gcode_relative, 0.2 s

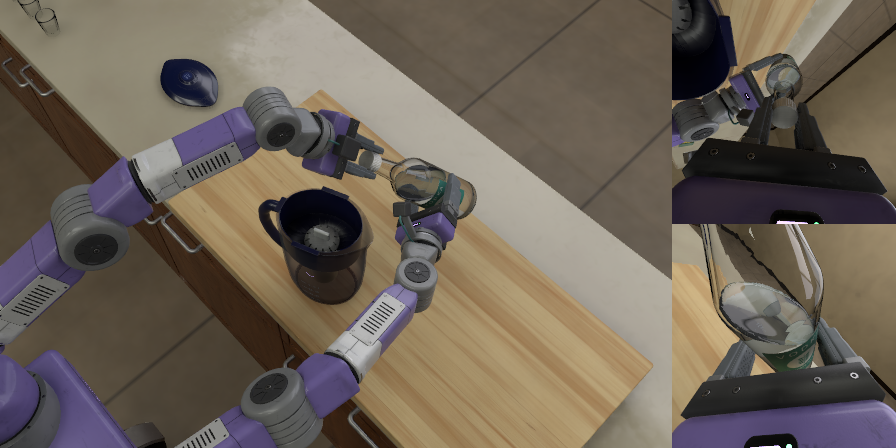R 827 -90 1153, 81 54 -22, 54 -55 64, 79. L 719 -30 1296, 59 -31 -75, 79 39 47, 32. Camera 233 -495 2277, 32 37 -87, 73 -68 -2

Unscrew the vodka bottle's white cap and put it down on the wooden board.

T1 G91 G1 X0.0 Y0.0 Z0.0 A0.0 B0.0 C0.0 S68.5
T2 G91 G1 X-0.4 Y-0.6 Z1.0 A-12.2 B9.3 C16.8 S0.1
